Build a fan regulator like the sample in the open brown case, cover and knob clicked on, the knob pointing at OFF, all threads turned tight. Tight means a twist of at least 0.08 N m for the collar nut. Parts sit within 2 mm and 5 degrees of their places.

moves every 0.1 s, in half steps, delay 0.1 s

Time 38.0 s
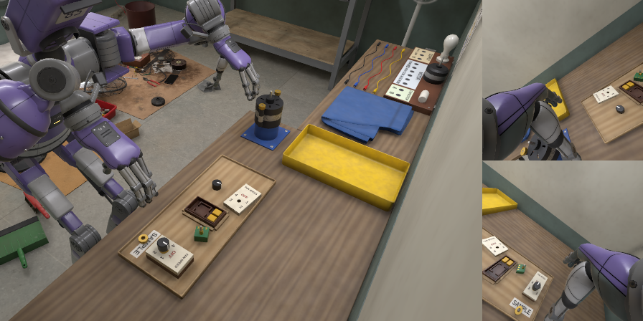C543 R450626371500600500586500449096t515488623i521606624m504606625r487607622e369613352 L499629466500600500414500551096t515512623i521394624m504394625r487393622e469619543

hold
R500494500 L500494500
R500482500e504492501 L500482500e505502486
R499464501e504478504 L499464501e507498481
R499450501499500499500e506468506 L499450501e508490474
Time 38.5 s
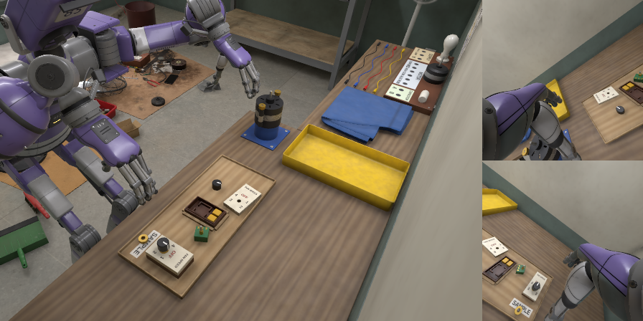C543 R449624371500600500586500449096t515488623i521606624m504606625r487607622e370612352 L499626466500600500414500551096t515512623i521394624m504394625r487393622e469619542

R499448501e506464506 L499446501e507482476
R500452500e503462506 L499452499500500500500e502476480
R501452499e500458506 L501454499e501472484
R500456500e500460506 L500458500e500470489
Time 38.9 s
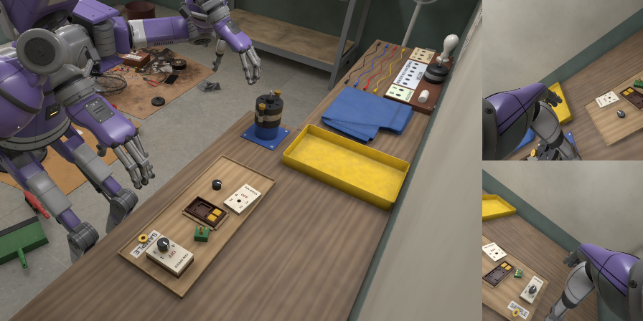C543 R449613371501600499586499449096t515488623i521606624m504606625r487607622e371605354 L499616466500600499414500551096t515512623i521394624m504394625r487393622e470616537

R500462500e499464504 L500462500e500474489
R500464500e499466504 L500462500e500476486
R501462499e499462504 L501462499e500476486
R501470499e499468504 L501470499e498480487
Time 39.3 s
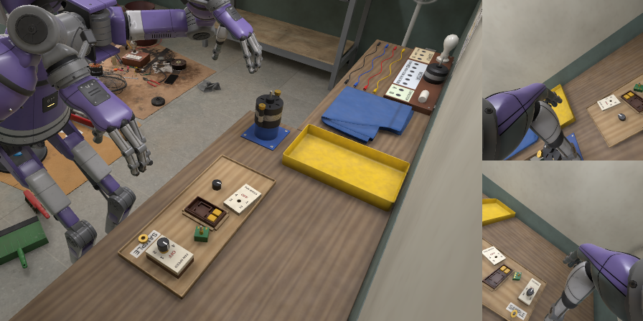C543 R449604371501600499586499449096t515488623i521606624m504606625r487607622e370595355 L499607466500600499414500551096t515512623i521394624m504394625r487393622e470609534

R501488499501500501500e499482501 Le498496490
L501500499
R500504500
L500498500
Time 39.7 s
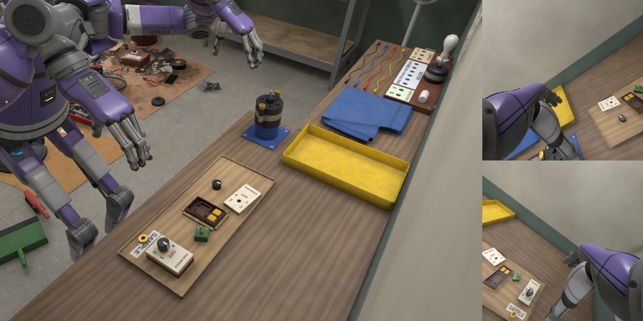C543 R450603371500600500586500449096t515488623i521606624m504606625r487607622e370593355 L499606466500600500414500551096t515512623i521394624m504394625r487393622e470609533

hold
hold
B504503500
B511510500
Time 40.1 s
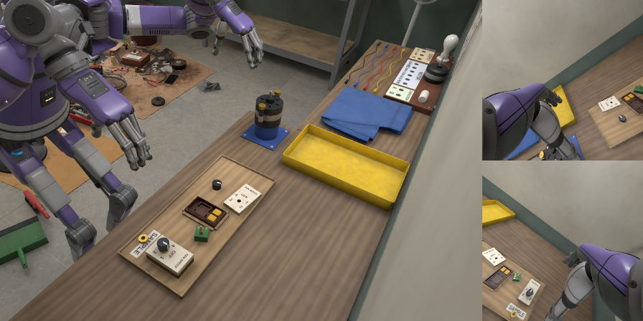C543 R449603371500600500586500449096t515488623i521606624m504606625r487607622e370593355 L499605466500600500414500551096t515512623i521394624m504394625r487393622e470609533

B521518500
B530525500
B537530499
B540533499
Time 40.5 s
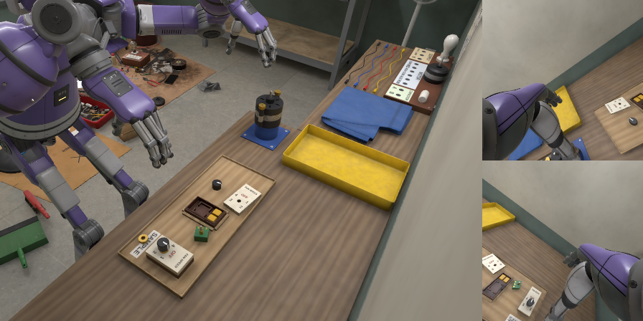C543 R461602373500600500586500449096t515488623i521606624m504606625r487607622e379593357 L511605468500600500414500551096t515512623i521394624m504394625r487393622e480608534

B541534499
B538532500
B532527500
B525521500
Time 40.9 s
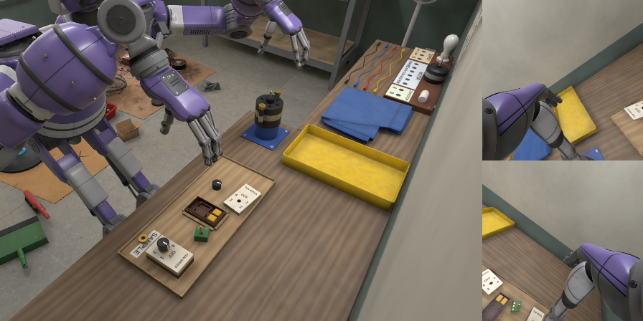C543 R482603376500600500586500448096t515488623i521606624m504606625r487607622e400593360 L532606471500600500414500551096t515512623i521394624m504394625r487393622e501608537

B516513500
hold
hold
hold
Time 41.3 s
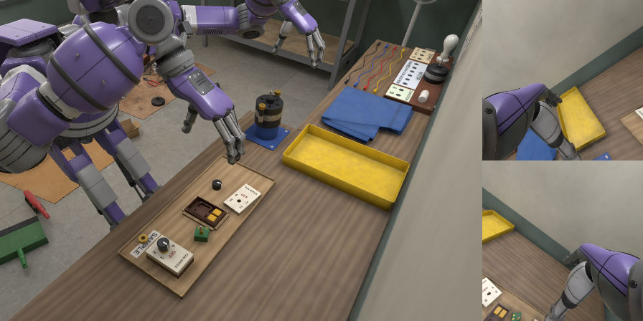C543 R490603377500600500586500448096t515488623i521606624m504606625r487607622e410593361 L540606472500600500414500551096t515512623i521394624m504394625r487393622e510608539

hold
hold
hold
hold
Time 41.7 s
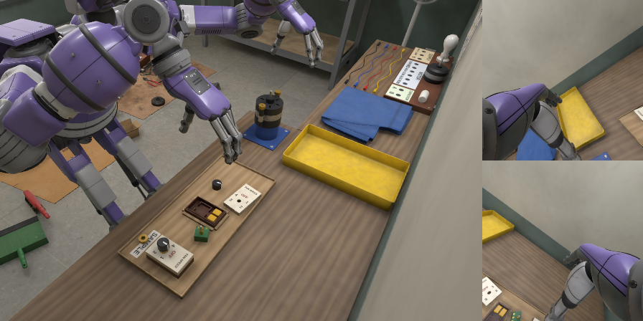C543 R489603377500600500586500448096t515488623i521606624m504606625r487607622e409593361 L539605472500600500414500551096t515512623i521394624m504394625r487393622e510608539

hold
hold
Ri501500500r500489501
Ri502500500m501500500r500458494
Ri502500500m502500500r502437467
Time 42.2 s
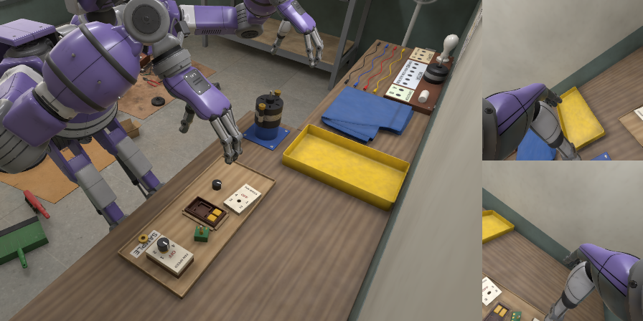C543 R489603377500600500586500448096t515488623i522605624m504606625r487599622e410593361 L539605472500600500414500551096t515512623i521394624m504394625r487393622e510608539

Rm502500500r503450448
Rr502478458
Rr501496480
Rr500499493
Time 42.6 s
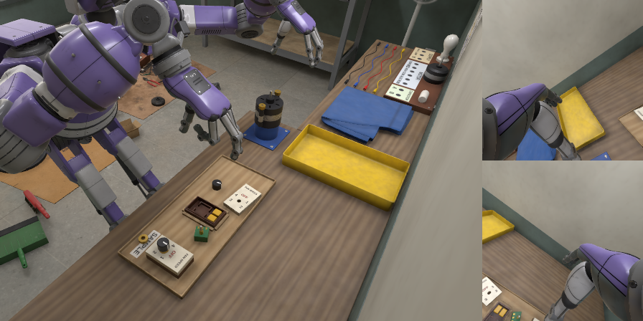C543 R489603377500600500586500448096t515488623i523606624m506606625r490540573e410593361 L539605472500600500414500551096t515512623i521394624m504394625r487393622e510608539

Ri501498501r500500494
R500504500500504500500t500506501i500491501m500494500r500501496
R500508500500510500500t500511501i500486501m500488500
R499522501500528500500t500511501i500488500m500488500
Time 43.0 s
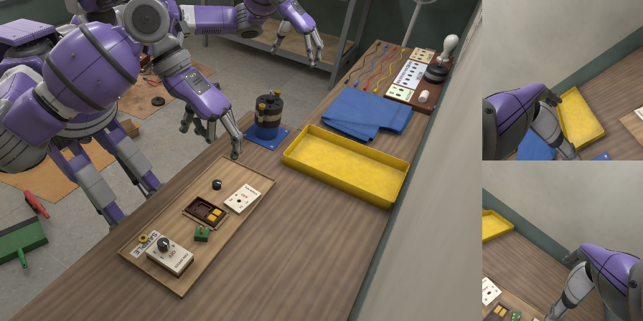C543 R489603377500600500585500447095t515491624i523599626m506603625r490540566e410593361 L539605472500600500414500551096t515512623i521394624m504394625r487393622e510608539

R497538506500552500500t500512500i500490500m500488500e510486504
R496554507500574500500t500513500i500490500m500488500e514460511 Le500498500
R496558507500592500500t500511500i500496500m500490500e524440521
R496562504501602501500t500506500i500496500m500495500e542430535
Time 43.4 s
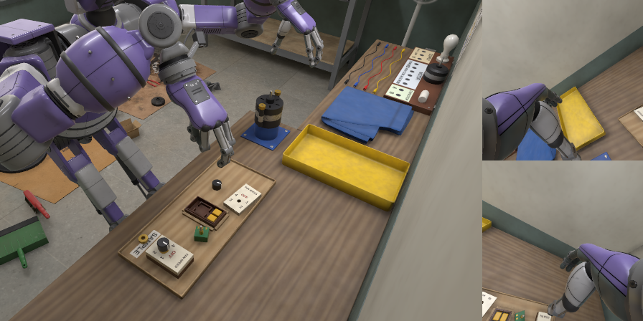C543 R488612378500600500557500418063t515507624i523584626m506586625r490540566e413587364 L539605472500600500414500551096t515512623i521394624m504394625r487393622e510608539

R497554506500604500500t500503500e552428544
R497552503500604500500t500510499i500493499m500495499r500500498e558434553
R496552504500606500500t500502500i500499500m500498500r500500499e563442561
R497550503499604501500t500498500m501500500r500500501e564452567
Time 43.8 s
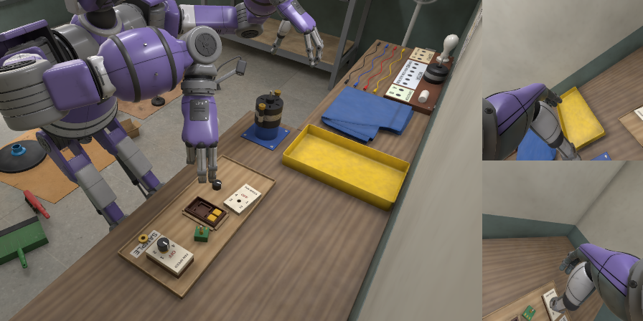C543 R487623379500600501488501401050t515516624i523580625m506581625r490540565e424573374 L539605472500600500414500551096t515512623i521394624m504394625r487393622e510608539

R497548503499606501500m500502500r500500501e564466567
R497546503500604500500m500501500e558498550
R496546504500606500500e550528532
R496548504500604500500e543546516
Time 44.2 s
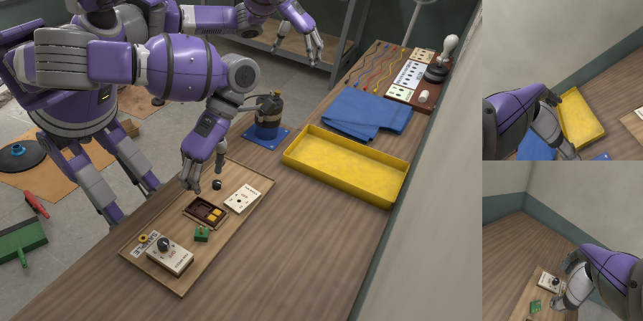C543 R487633380500600500423500436056t515512624i523582626m506582625r490540566e436572384 L539605472500600500414500551096t515512623i521394624m504394625r487393622e510608539

R496548504500604500500
R496548504500604500500
R494550503500606500500
R496550501500606500500
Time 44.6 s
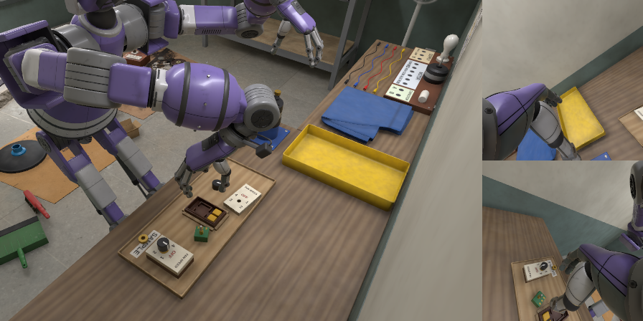C543 R486643381500600500400500504056t515511624i523582626m506582625r490540566e441583384 L539605472500600500414500551096t515512623i521394624m504394625r487393622e510608539

R496552501501606501500
R496552504500604500500
R496554504500606500500
R494556506501602499500
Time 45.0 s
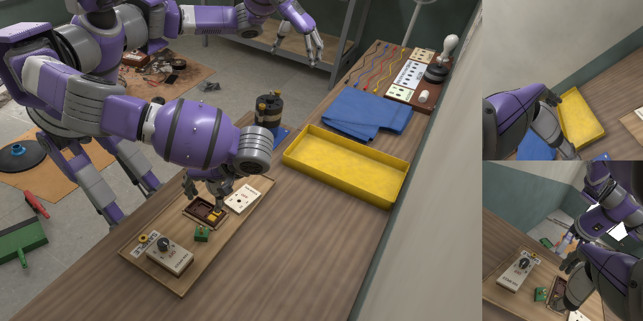C543 R485653381500600499430500571056t515511624i523582626m506582625r490540566e435590376 L539605472500600500414500551096t515512623i521394624m504394625r487393622e510608539

R492562506501604499500
R493560507501594499500
R492558509501582499500e431508459
R493548507501556499500
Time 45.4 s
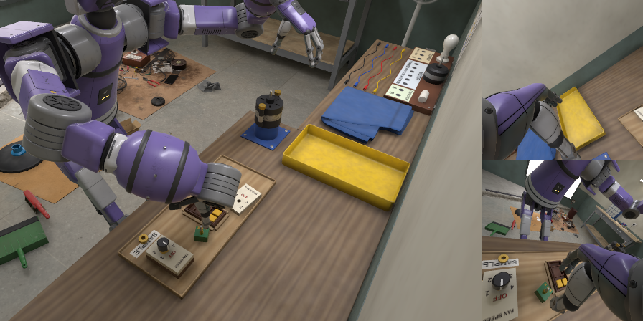C543 R484665383499600500491500600056t515511624i523582626m506582625r490540566e421594366 L539605472500600500414500551096t515512623i521394624m504394625r487393622e510608539

R496532504500526497500
R499516501
R499508501
hold
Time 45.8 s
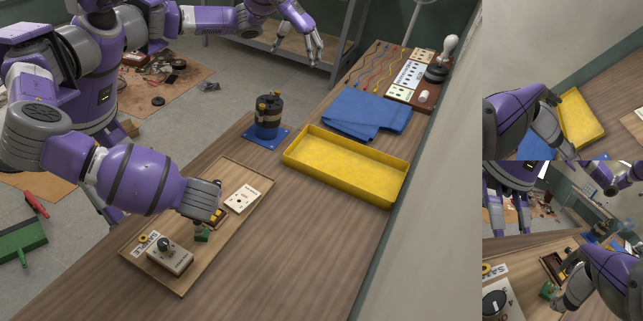C543 R483671384500600500510500600056t515511624i523582626m506582625r490540566e418595364 L539605472500600500414500551096t515512623i521394624m504394625r487393622e510609539

hold
R499514499t500504500i500497500m500497500
R499530496t500506500i500495500m500495500
R499542496m500495500
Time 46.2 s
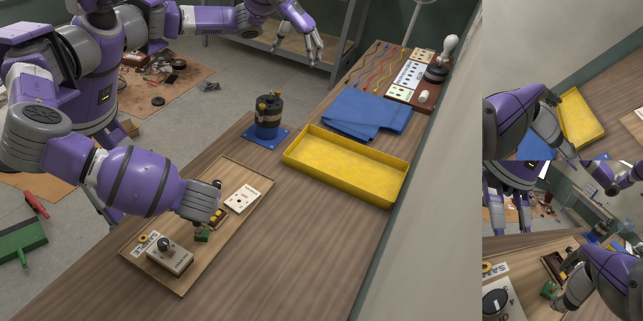C543 R483674383500600500509500600050t515514624i523579626m506580625r490540566e419597364 L539605472500600500414500551096t515512623i521394624m504394625r487393622e510609539

R500544497t500504500i500495500m500495500
R499536499t500504500i500495500m500495500
R500526500i500494500m500495500
R500512500t500504500i500494500m500495500
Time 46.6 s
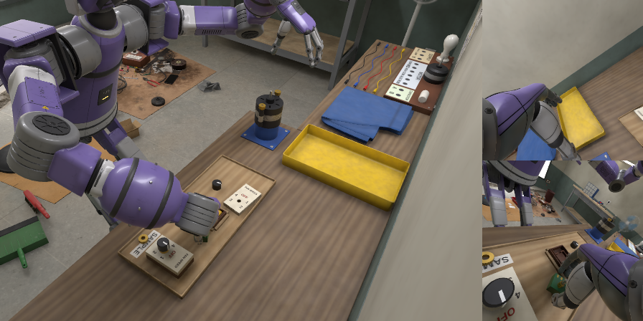C543 R483681383500600500509500600040t515519624i523574626m506574625r490540566e420600365 L539605472500600500414500551096t515512623i521394624m504394625r487393622e510609539

Rt500504500i500494500m500495500
Rt500504500i500494500m500495500
Rt500504500i500494500m500495500
Rt500499500i500499499m500495500
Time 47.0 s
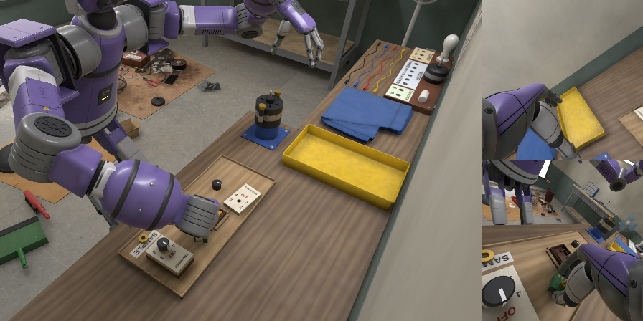C543 R483682383500600500509500600030t515522624i524567626m506568625r490540566e420601365 L539605472500600500414500551096t515512623i521394624m504394625r487393622e510609539

Rt500503499i500497499m500499499
Rt501511498i499494499m500497499r500500498
Rt501518496i499492498m500495498r500500497
Rt501518496i499491498m500493498r500500497
R500494500t502518496i499490497m500492497r500500497
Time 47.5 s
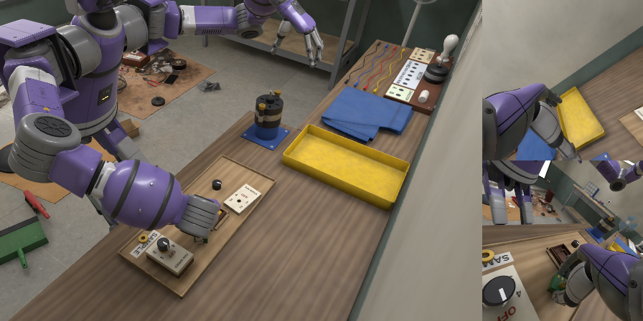C543 R483682383500600500509500600028t515523624i523566626m506567625r490540564e420601365 L539605472500600500414500551096t515512623i521394624m504394625r487393622e510609539

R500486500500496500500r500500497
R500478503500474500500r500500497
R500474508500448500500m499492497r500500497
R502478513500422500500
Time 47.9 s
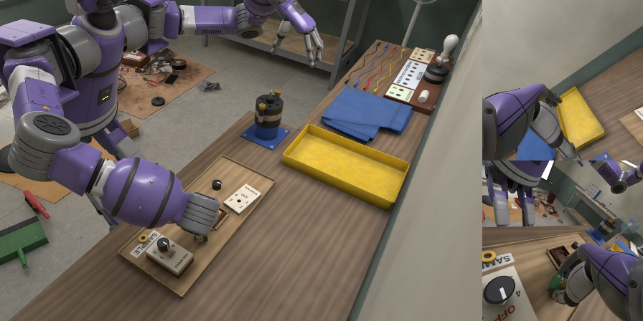C543 R483679383500600500498500600027t515524624i524565626m507566625r490540560e423600366 L539605472500600500414500551096t515512623i521394624m504394625r487393622e510609539

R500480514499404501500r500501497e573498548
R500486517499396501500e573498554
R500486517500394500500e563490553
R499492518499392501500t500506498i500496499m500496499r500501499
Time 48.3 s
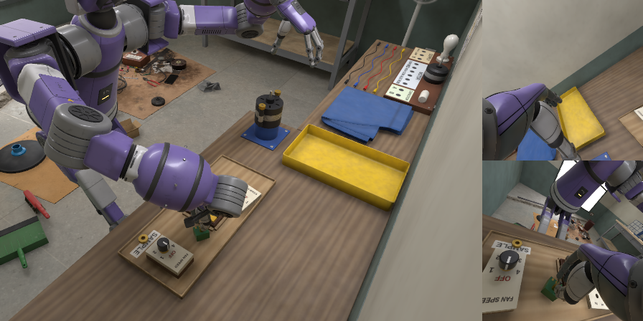C543 R483675385501600500444500583007t516537622i523557623m506560623r490541557e434600373 L539605472500600500414500551096t515512623i521394624m504394625r487393622e510608539

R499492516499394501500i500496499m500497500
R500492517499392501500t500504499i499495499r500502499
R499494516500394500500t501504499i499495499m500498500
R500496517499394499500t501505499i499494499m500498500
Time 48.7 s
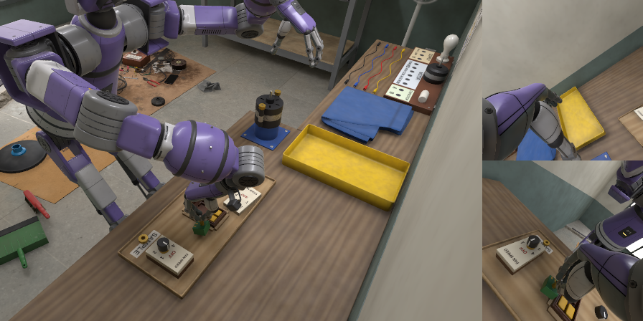C543 R483674389500600500401500513001t516540621i523556623m506556622r490543556e443596383 L539605472500600500414500551096t515512623i521394624m504394625r487393622e510608539

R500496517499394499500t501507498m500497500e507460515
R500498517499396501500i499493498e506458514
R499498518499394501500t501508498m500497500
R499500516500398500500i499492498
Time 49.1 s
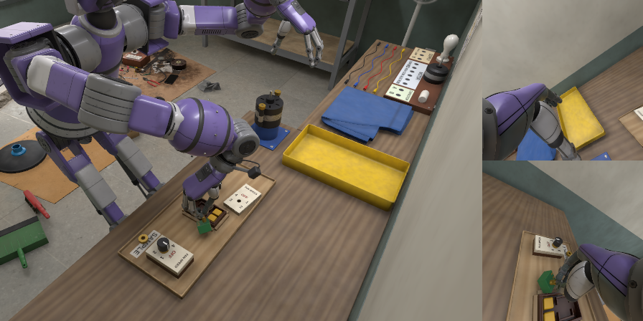C543 R483673392500600500419500442000t516540622i523555624m506553622r490543556e444588385 L539605472500600500414500551096t515512623i521394624m504394625r487393622e510608539

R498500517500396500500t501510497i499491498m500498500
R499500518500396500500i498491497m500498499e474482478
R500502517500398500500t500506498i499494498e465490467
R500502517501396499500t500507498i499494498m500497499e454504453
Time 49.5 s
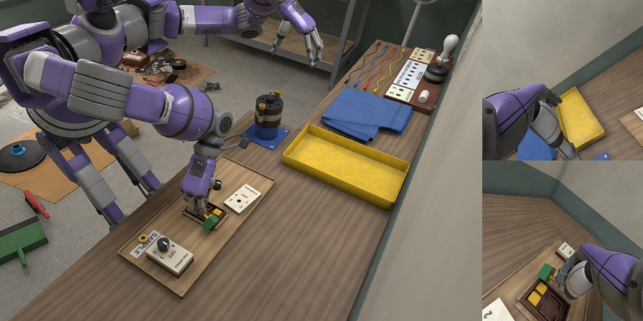C543 R482673395500600500471500404000t516544621i523552624m506552622r490543556e441584383 L539605472500600500414500551096t515512623i521394624m504394625r487393622e510609539

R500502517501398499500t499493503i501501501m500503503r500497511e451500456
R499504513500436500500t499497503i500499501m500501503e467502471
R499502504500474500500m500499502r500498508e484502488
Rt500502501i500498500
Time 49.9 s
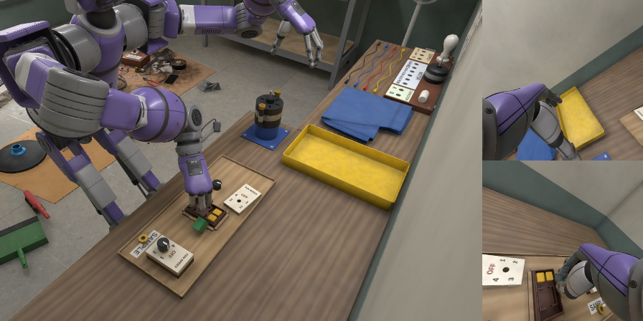C543 R482674399500600500536500407000t515540624i524552625m506553625r490540565e432584375 L539605472500600500414500551096t515512623i521394624m504394625r487393622e510609539

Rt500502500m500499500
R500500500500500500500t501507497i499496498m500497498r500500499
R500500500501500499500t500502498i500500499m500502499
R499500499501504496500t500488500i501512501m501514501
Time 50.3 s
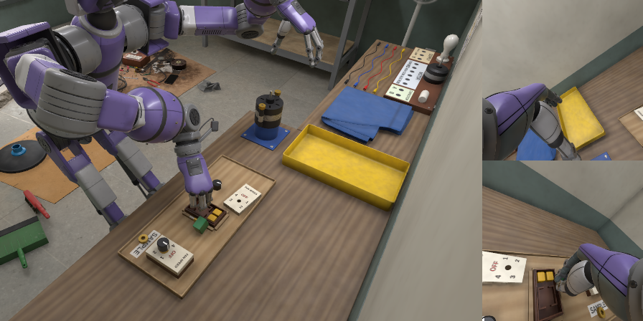C543 R482673399500600500537500407000t515542624i524550625m506551625r490540565e432584375 L539605472500600500414500551096t515512623i521394624m504394625r487393622e510609539

R496498496501512490500t500476501i501523501m500524501r500500501
R491496495502520480500t500475501i500520501m500524501
R489496492505528472500i499518500
R486496489505532466500m500507500
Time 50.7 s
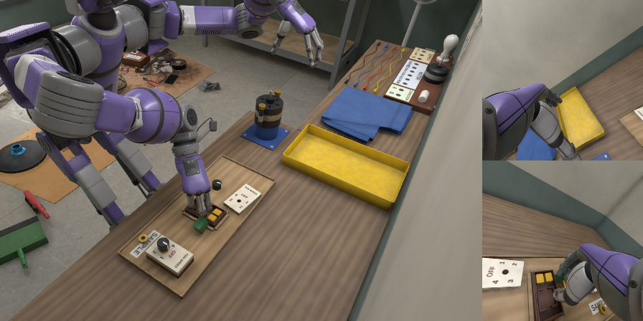C543 R482673398510599501527499404040t515519625i524572626m506575626r490540566e430585373 L539605472500600500414500551096t515512623i521394624m504394625r487393622e510609539

R484496490506534465500
R484496490506536465500
R487496490506536465500
R487498490505538463500
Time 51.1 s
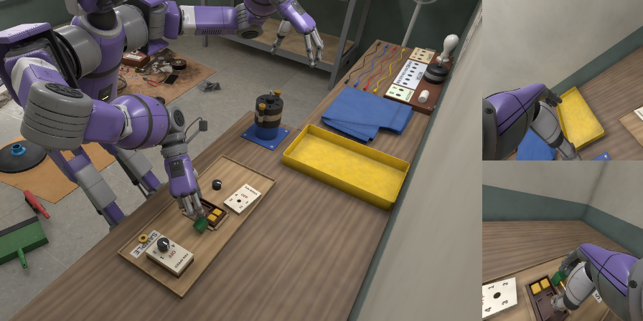C543 R480672396532595501505499400050t515515624i524579626m506579626r490540566e427589370 L539605472500600500414500551096t515512623i521394624m504394625r487393622e510609539

R487500490505538463500
R486506492505536463500
R487508490505536463500
R486510492506536462500e503540500
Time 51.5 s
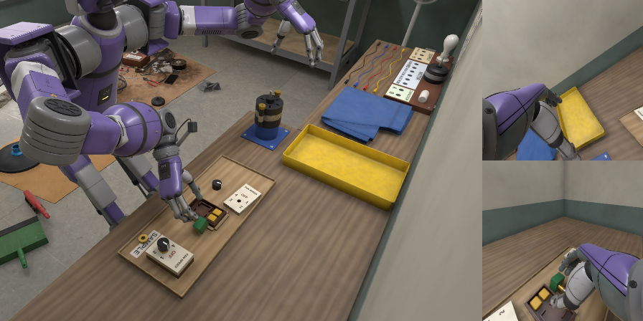C543 R478672394557582491477506403050t515515624i524580626m506579626r490540566e425598368 L539605472500600500414500551096t515512623i521394624m504394625r487393622e510609539

R487510493506536462500e504540501
R487510493506536465500e504544504
R490508493506534467500e504540504
R491508495505530472500
